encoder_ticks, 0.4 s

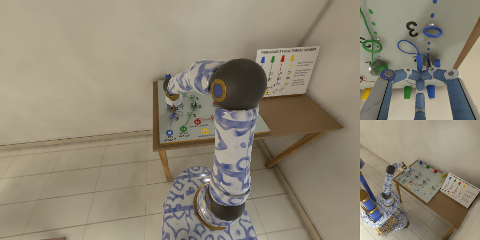R joints 0 20 21 111 -41 30 -1, 575 109 837, 48 -7 -88, 56 79 24, 0, tips 0 -7 133, 7 4 133, -6 4 133. Torso joints 367. Base. Head -6 51. Camera 15 142 1385, 62 -7 -78, -11 -99 0
2048,2271,2286,3312,1584,2390,2033,0,0,-7,133,7,4,133,-6,4,133,367,0,0,2048,1974,2633

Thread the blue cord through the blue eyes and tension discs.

2021,2284,2286,3309,1548,2390,2083,0,0,-4,131,2,1,130,-3,2,131,367,0,0,2048,1975,2633
